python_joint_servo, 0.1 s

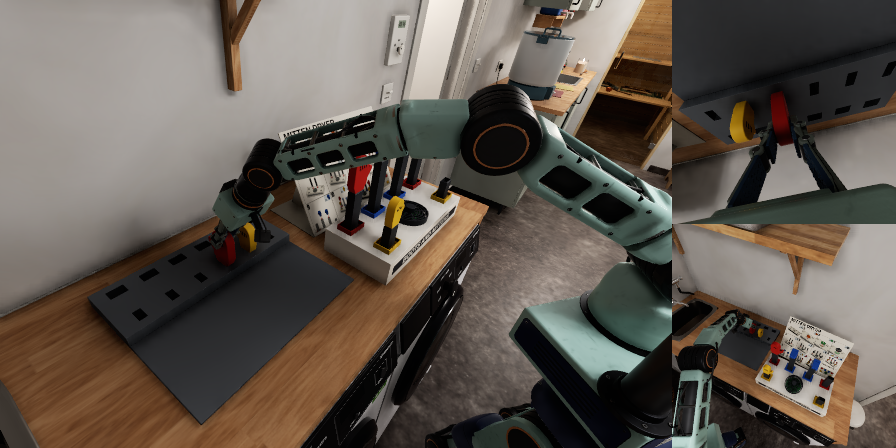R joints -66 60 -11 57 -8 35 31, 473 661 105, 43 32 -85, -60 80 0, 21. Torso joints 424. Base. Camera -175 635 604, 76 -29 -58, -29 -95 9
arm.servo_j([-1.144, 1.051, -0.186, 0.987, -0.136, 0.604, 0.547])
arm.gripper.move(0.021)
torso.move(0.424)
base.move(0.000, 0.000, 0.000)

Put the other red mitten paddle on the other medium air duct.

arm.servo_j([-1.143, 1.047, -0.185, 0.987, -0.135, 0.606, 0.545])
arm.gripper.move(0.000)
